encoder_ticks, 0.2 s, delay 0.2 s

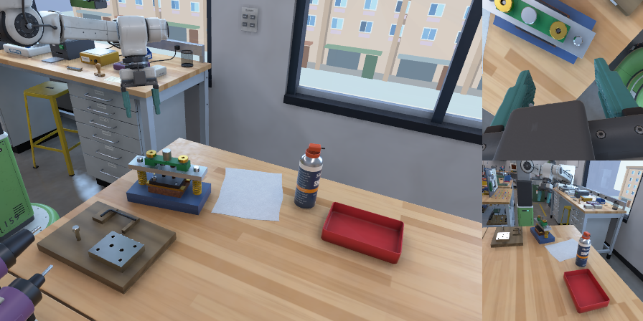R joints -84 78 84 128 -85 -85 2, 673 72 260, 21 -21 -95, -70 -71 0, 71. Torso joints 593. Base. Camera 1285 -685 667, -31 80 -51, 92 39 4
1096,2933,2998,3500,1085,1080,2069,71,593,0,0,2048

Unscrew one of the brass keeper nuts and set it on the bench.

1217,2961,3064,3379,1031,1040,2628,42,593,0,0,2048
